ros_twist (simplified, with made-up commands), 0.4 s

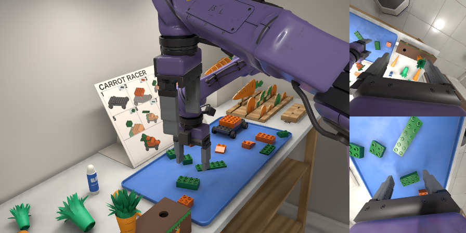R 528 52 70, 0 -1 -100, -99 16 0, 77. L 445 301 329, 0 0 -100, 0 100 0, 94. Camera 217 820 574, 39 -83 -40, -91 -41 -5

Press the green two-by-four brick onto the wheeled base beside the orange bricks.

right_twist: {linear: {x: 0.003, y: 0.050, z: -0.028}, angular: {x: 0.01, y: 0.00, z: 0.36}}
right_gripper: {position: 0.077}
left_twist: {linear: {x: 0.000, y: 0.000, z: 0.000}, angular: {x: 0.00, y: 0.00, z: 0.00}}
left_gripper: {position: 0.094}
